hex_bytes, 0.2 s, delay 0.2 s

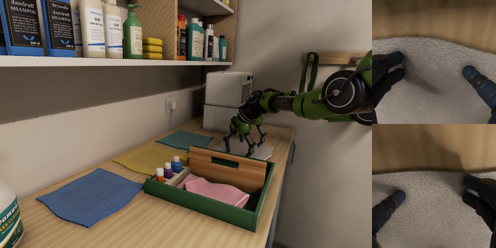R 324 366 1013, 0 100 0, 83 0 -56, 71, tips 0 -45 145, 12 44 147, -12 43 146. L 231 367 877, 0 100 0, -82 0 57, 72, tips 0 45 145, 12 -44 146, -12 -44 146. Base. Camera 386, 1 27 96, 100 -2 0

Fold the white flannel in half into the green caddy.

8068018098008008008318008407F58007C38028007BA7FE80180680A80080080081A8007BE8008008337F48008337F3800800800
